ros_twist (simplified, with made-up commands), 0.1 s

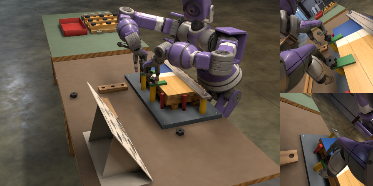R 357 -170 167, 0 0 -100, -86 -51 0, 30, tips 15 14 124, 17 74 125, 6 44 74, -10 40 66. L 388 1 166, 0 0 -100, -1 100 0, 30, tips 15 -14 124, 14 -76 125, 6 -43 74, -10 -40 66. Base. Camera 1250 1177 847, -49 -74 -46, -83 55 0

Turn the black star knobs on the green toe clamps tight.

right_twist: {linear: {x: -0.052, y: 0.077, z: 0.003}, angular: {x: 0.00, y: 0.00, z: 0.00}}
right_gripper: {position: 0.034}
right_thumb: {thumb_x: 0.000, thumb_y: 0.000, thumb_z: 0.000}
right_index: {index_x: 0.000, index_y: 0.009, index_z: -0.005}
right_middle: {middle_x: 0.000, middle_y: 0.000, middle_z: 0.000}
right_ring: {ring_x: 0.000, ring_y: 0.000, ring_z: 0.000}
left_twist: {linear: {x: -0.097, y: 0.003, z: -0.006}, angular: {x: 0.01, y: 0.00, z: 0.06}}
left_gripper: {position: 0.032}
left_thumb: {thumb_x: 0.000, thumb_y: 0.000, thumb_z: 0.000}
left_index: {index_x: 0.008, index_y: -0.017, index_z: -0.006}
left_middle: {middle_x: 0.000, middle_y: 0.000, middle_z: 0.000}
left_ring: {ring_x: 0.000, ring_y: 0.000, ring_z: 0.000}
cmd_vel: {linear: {x: 0.000, y: 0.000}, angular: {z: 0.00}}
